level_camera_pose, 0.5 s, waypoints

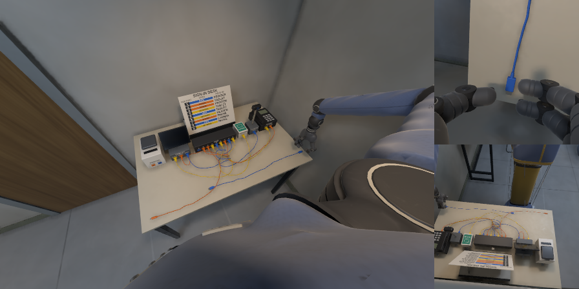R 635 879 638, 10 99 -11, -46 14 88, 26, tips 0 -25 159, 15 24 160, -15 24 160. Base. Camera 938, 0 79 61, 100 1 0
R659720410510599489454514588026t500500500i500500500m500500500 B500500500

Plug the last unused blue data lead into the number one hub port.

R659734409510599489455514588026
